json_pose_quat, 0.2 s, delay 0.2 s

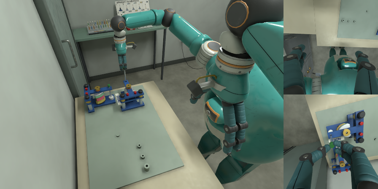R 437 -466 215, 0 2 -100, 16 99 2, 7, tips 0 -9 144, 12 14 145, -12 17 146. L 342 146 406, 0 0 -100, 0 -100 0, 126, tips 0 75 145, 12 -74 147, -12 -74 147. Base. Camera 565 336 707, -21 -72 -66, -95 30 -2
{"right": {"position": [0.437, -0.466, 0.215], "rotation": [0.002, -0.079, -0.997, -0.010], "gripper": 0.007, "thumb": [0.000, -0.009, 0.144], "index": [0.012, 0.014, 0.145], "middle": [-0.012, 0.017, 0.146]}, "left": {"position": [0.342, 0.146, 0.406], "rotation": [0.001, 1.000, 0.001, 0.001], "gripper": 0.126, "thumb": [0.000, 0.075, 0.145], "index": [0.012, -0.074, 0.147], "middle": [-0.012, -0.074, 0.147]}, "base": [0.000, 0.000, 0.000]}

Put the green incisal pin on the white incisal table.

{"right": {"position": [0.436, -0.466, 0.206], "rotation": [0.005, -0.080, -0.997, -0.012], "gripper": 0.000, "thumb": [0.000, -0.002, 0.141], "index": [0.012, 0.005, 0.142]}}
